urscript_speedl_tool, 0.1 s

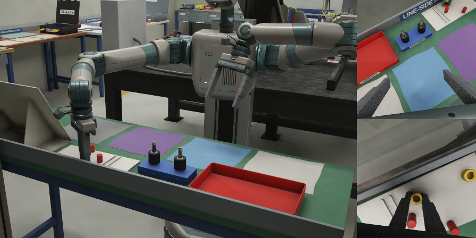R -323 622 1270, 0 100 0, -52 0 85, 27. L 164 419 1375, -35 89 -29, -63 0 77, 128. Base. Camera 645, 1 34 94, 100 -1 0

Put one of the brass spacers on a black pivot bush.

speedl(in_tool([0.000, 0.000, -0.020, 0.00, 0.00, 0.00]), a=5) # right
rq_move(255) # right
speedl(in_tool([0.000, 0.000, 0.000, 0.00, 0.00, 0.00]), a=5) # left
rq_move(0) # left
set_base([0.000, 0.000, 0.00])
